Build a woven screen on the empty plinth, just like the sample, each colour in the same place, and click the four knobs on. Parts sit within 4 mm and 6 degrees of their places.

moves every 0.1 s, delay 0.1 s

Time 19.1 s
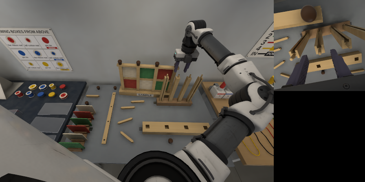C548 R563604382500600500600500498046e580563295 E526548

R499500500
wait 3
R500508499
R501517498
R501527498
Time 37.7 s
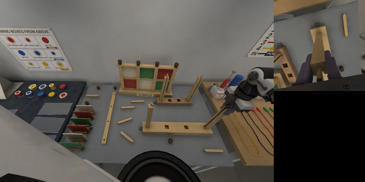C548 R610623324500600500497500400023e595567235 E526548

hold
R500501500500500500523
hold
hold
hold
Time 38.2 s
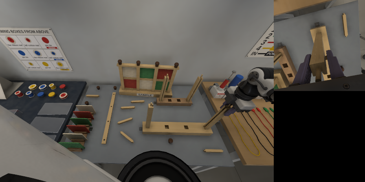C548 R610624324500600500497500400044e595567235 E526548

hold
hold
R500494500
R500484500
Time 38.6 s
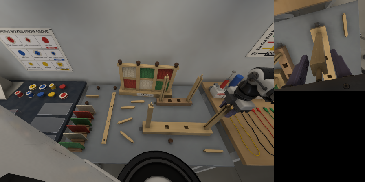C548 R610623324500600500497500400046e595567235 E526548

R500472500
R500463500
R498464500500501500500
R496474501500503500500
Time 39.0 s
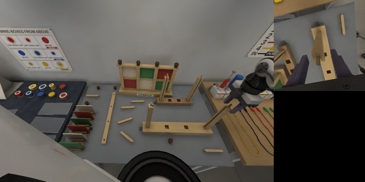C548 R610610324500600500497500400046e594561235 E526548

R491487501500507500500
R485495502500512500500
R480498503500516500500
R478498505500518500500
